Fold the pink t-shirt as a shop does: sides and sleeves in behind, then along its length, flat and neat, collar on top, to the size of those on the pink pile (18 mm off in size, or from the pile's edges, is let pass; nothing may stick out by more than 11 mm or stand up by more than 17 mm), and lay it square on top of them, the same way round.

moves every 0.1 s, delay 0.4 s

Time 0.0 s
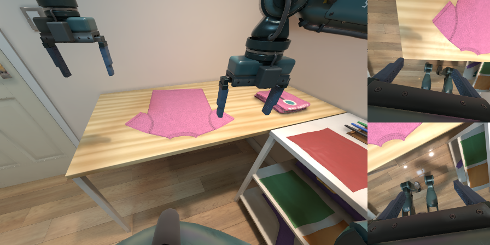C538 R538547319499600501599500510110e606506290 L432532345499600500599501510110e408491276

hold
B503499500
B511498500
B523497500
B535495500
B545493500
B553491501
B559490501
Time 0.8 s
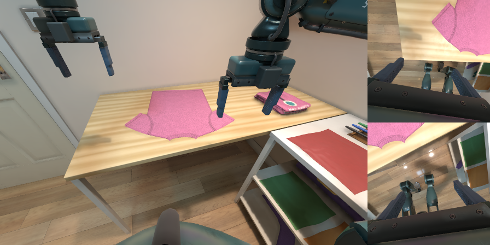C538 R538547319499600501599500510110e606506290 L432532345499600500599501510110e408491277

B563490500
B565490500
B565490501
B564490501
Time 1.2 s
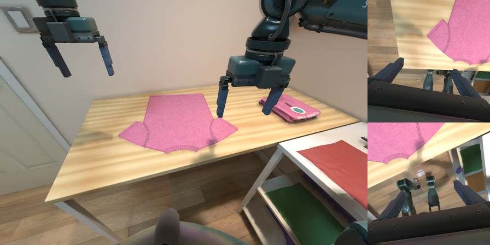C538 R538547319499600501599500510110e606506290 L432532345499600500599501510110e408491276

B560490500
B553491500
B545493500
B536495500
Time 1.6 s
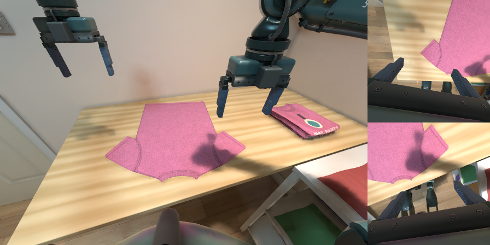C538 R538547319499600501599500510110e606506286 L432532345499600500599501510110e408491273

B526496500
B514498500
hold
hold
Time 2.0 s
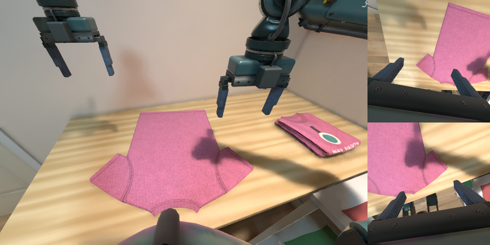C538 R538547319499600500599501510110e606506287 L432532345499600500599501510110e408491274

hold
hold
hold
hold
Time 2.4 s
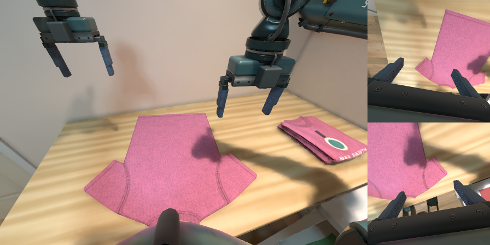C538 R538547319499600500599500510110e606506290 L432532345499600500599501510110e408491276

R494503498501498501500 L501502504501500500500
R488505496502497501495 L503505508502500500495
R482507495503495501500 L504508511503500500500
R479509494504494502495 L504509513504500500493
R475511493504494502500 L505511515504500500500
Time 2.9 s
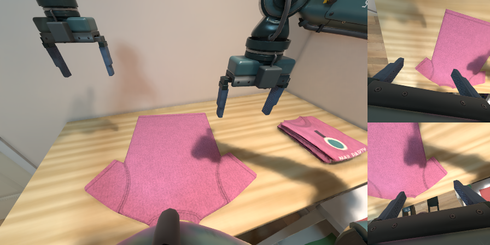C538 R538547319499600501599500510110e606506290 L432532345499600500599501510110e408491276

R472512492504493503495 L506512517505500501495
R469514492505491503500e484495509 L506514518506500501500
R467514492506491503495 L506515519506500500495
R465515491506491503500 L506517519506500500500
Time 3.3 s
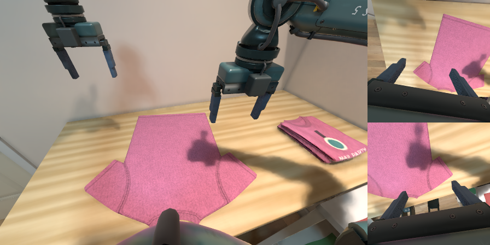C538 R531550317497600505599502517100e604506292 L434535350499600504599501510101e409493278

R464516492506490504495 L506518520506500500495
R465515493506490504500 L506518519506500500500
R465515493506491503495e473497512 L506518518506500500495
R464516493505491503500e471497511 L506519517506500501500
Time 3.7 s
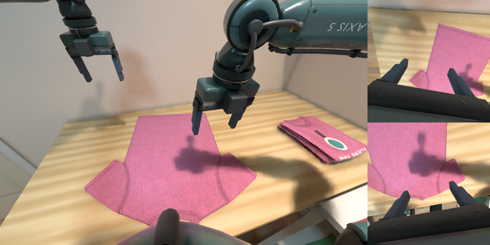C538 R518555313493599512596504529090e596504296 L436541357498599512599501510091e411495282

R465516494505490503495 L505519517507500501494
R465515494506490504500 L505519516507500500500
R465515494506491504495 L505519516506500500495e497515508
R465516495506491503500 L505520515506500500500
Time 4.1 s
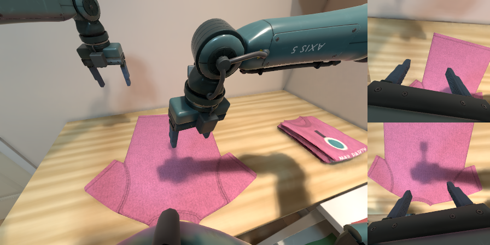C538 R503562310486597519591505542080e585504302 L439549366498598520599500510081e412499285

R465516496506491503495 L504521515506500500495
R465516495506490504500 L504520514506500501500
R465515496506490504494e469505504 L504520514506500501495
R465516496506491503500 L504521513507500500500
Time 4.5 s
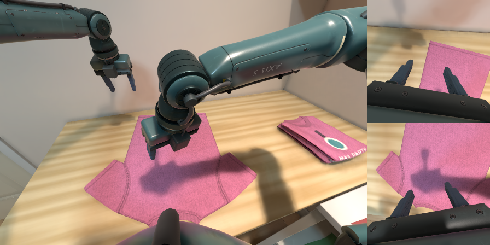C538 R488569307478595524583505555070e572504307 L441557373497596529599500510070e412503288

R464516496506491503495 L504522512507501500495
R464516496506490503500 L503522512506501500500
R465515497505490503495 L503522512506500500495e500515507
R465515498504491503500 L503522511505500500500e501516507
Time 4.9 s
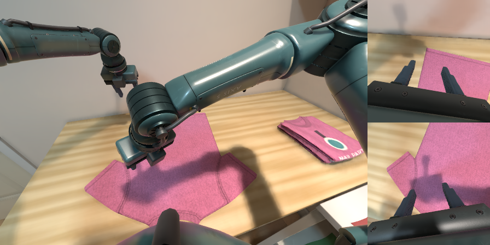C538 R472576305470591529574503567059e558507309 L443566379496593538599501510060e413508291

R465516498503492503495 L503523510504500500495
R465516498502491503500 L503523510504500501500
R465516499501491503496 L502524509505500501496
R467515500501492503500 L502523508504500500500
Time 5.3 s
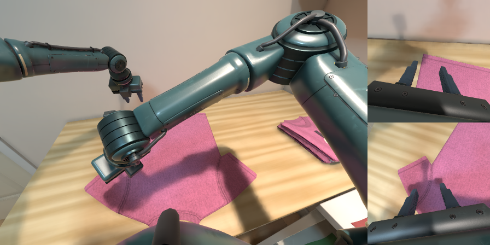C538 R457583303463587532564500577049e544511310 L444575384496589546600500509050e413513294

R470513500502493503497 L502522507503500500497
R475511501502494502500 L502519506503500500500e500517505
R478510501501495502500 L501517505503500500500e497519504
R481508501500496502500 L499514504503499500500e498513502
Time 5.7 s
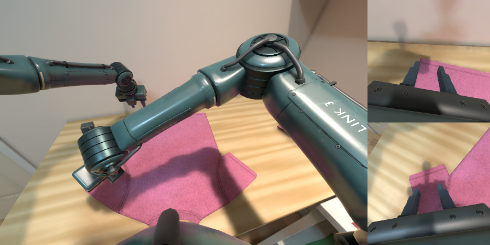C538 R442589302455585529554500584040e533518309 L445585389495585552600500509041e414519296

R485507500501497501500 L500511503e501508502
R492504500501498501500 L501506501
R498501500500499501497 L501501501500500500497
R500500500500500500497
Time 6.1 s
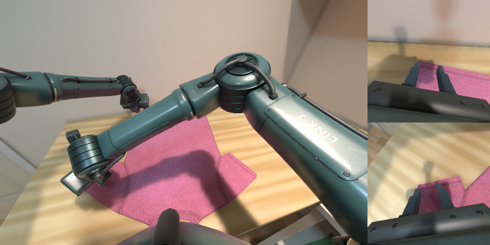C538 R430595303450583526546500589037e525524308 L446594392495583555600500509038e414526298

R500500500
R500500500500500500500
hold
hold
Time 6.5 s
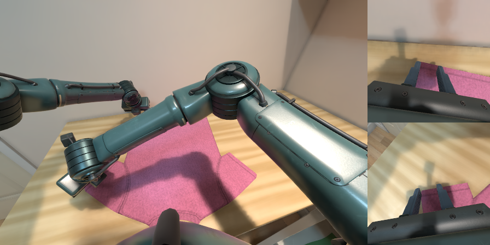C538 R426597303448582525543500590034e523526307 L446597392495582557600500510037e415528299

hold
R500502500 L499503500
R500505500 L498506501
R499507500 L498507502501500500500
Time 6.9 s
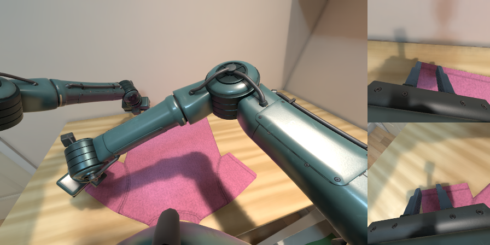C538 R426597303448582525543500590034e523526307 L446597392495582557600500510035e415528299

R499507500 L499507502
R499506500 L499507502
R500506500 L498506502
R500504500
L500501500
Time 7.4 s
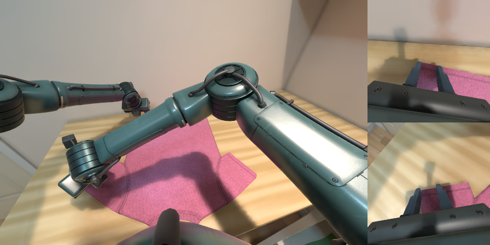C538 R426599303448582525543500590034e522527307 L446599393495582557600500510035e415529299

hold
hold
R500501500 L500501500
R500502500 L500502500
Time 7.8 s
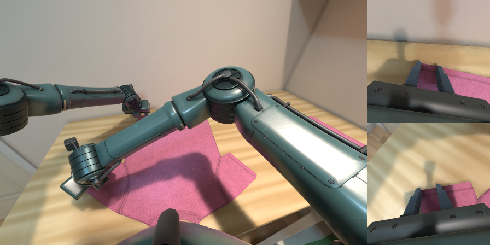C538 R426601303448582525543500590034e522529307 L445601394495582558600500510035e415531299

R500503500 L500503500
R500503500 L500504500
R500503500 L500504500
R500503500 L500503500
L500504500
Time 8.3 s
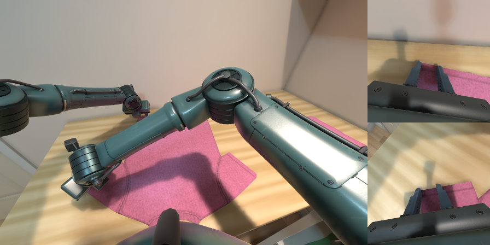C538 R426602303448582525543500590034e522529307 L445602394495582558600500510035e415531300

R500504500
L500505500
R500503500
hold
L499505500499501500500
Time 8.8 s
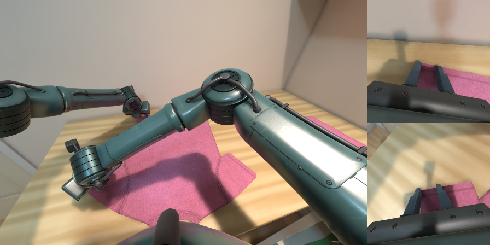C538 R426602303448582525543500590034e522530307 L445603394494581558600500510035e415532300

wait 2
R500503500499500499495 L500505499499500500494
hold
R500503500500500500490 L501505500499500500492
R500503500500500500500 L502505500
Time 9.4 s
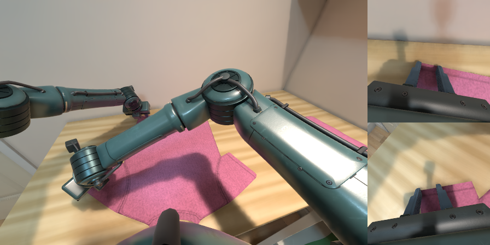C538 R426602303448582525543500590034e522530307 L445602394495581558600500509035e415532300

R500504501499500499490 L502505500499500500495
R500503501499500499490 L503505500
R500503500500500500490 L502505500499500500495
L502505500
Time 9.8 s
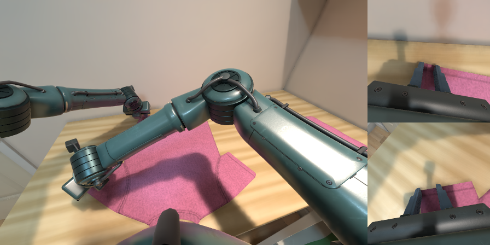C538 R426602303448581525543500590033e522530307 L445602394495581558600500509024e415532300

R500503500500500499495 L502505500500500500495
L503505500
R500504501499500500497 L502505499499500500497
L503505500
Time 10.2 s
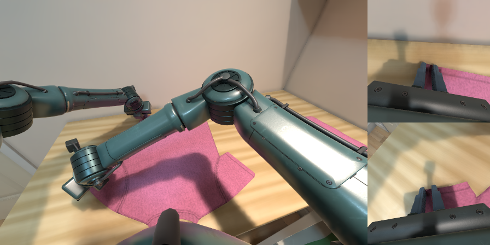C538 R426602303448581525543500590015e522530307 L446602394495581558600500509014e416532300

R501503500 L503505500
R501503500500500499495
L503505500
hold
